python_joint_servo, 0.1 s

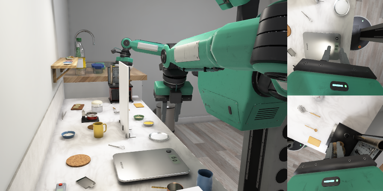R joints 83 106 -74 88 102 -91 -50, 363 -747 169, 20 13 -97, 55 -84 0, 11. L joints 110 41 -99 135 -74 68 -9, 371 76 157, -3 -25 -97, -99 17 -1, 30. Torso joints 515. Base. Camera 663 759 405, -28 -93 -23, -96 28 1
right.servo_j([1.455, 1.853, -1.295, 1.529, 1.785, -1.580, -0.879])
right.gripper.move(0.011)
left.servo_j([1.929, 0.715, -1.730, 2.351, -1.297, 1.186, -0.154])
left.gripper.move(0.030)
torso.move(0.515)
base.move(0.000, 0.000, 0.000)

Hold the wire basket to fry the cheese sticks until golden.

right.servo_j([1.454, 1.853, -1.296, 1.528, 1.785, -1.580, -0.879])
right.gripper.move(0.008)
